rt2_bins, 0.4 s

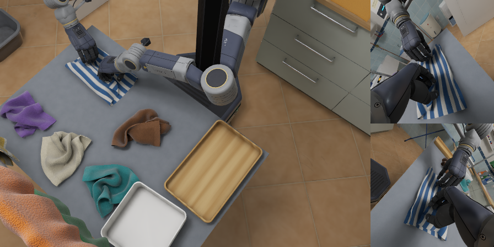R 424 -243 31, 14 1 -99, 14 99 3, 20, tips 15 29 124, 21 64 125, 4 64 125, -13 65 122, -27 67 110. L 437 -101 32, 14 -2 -99, -13 99 -4, 20, tips 15 -30 125, 21 -65 126, 4 -64 125, -13 -65 122, -28 -67 109. Base. Camera 766 494 1099, -30 -23 -93, -61 79 0

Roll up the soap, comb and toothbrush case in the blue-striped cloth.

0 126 126 132 128 128 123 167 128 122 128 128 135 128 128 134 128 128 134 128 128 134 128 126 130 131 128 128 135 168 128 134 128 128 121 128 128 122 128 128 122 128 128 122 128 128 128 128
